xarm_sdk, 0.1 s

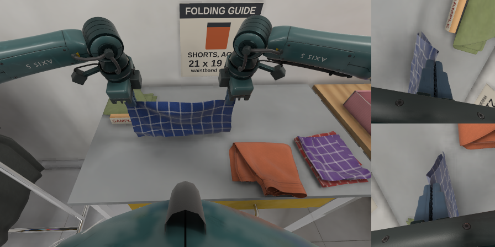R 519 -131 967, 26 0 -97, -97 -3 -26, 2. L 508 156 968, 27 1 -96, 96 4 27, 2. Base. Head 0 48. Camera 108 0 1314, 67 0 -74, 0 -100 0
right.set_servo_cartesian([518.6, -131.3, 966.6, -164.9, -0.7, -88.4])
right.set_gripper_position(16)
left.set_servo_cartesian([507.6, 156.3, 968.3, 164.2, 0.2, 92.5])
left.set_gripper_position(15)
base.move(0.0, 0.0, 0.0)
head.move(-0.1, 48.0)

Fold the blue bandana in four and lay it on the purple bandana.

right.set_servo_cartesian([553.0, -134.4, 966.4, -161.9, -0.3, -88.5])
right.set_gripper_position(23)
left.set_servo_cartesian([541.0, 154.3, 968.1, 161.2, 0.4, 92.5])
left.set_gripper_position(24)
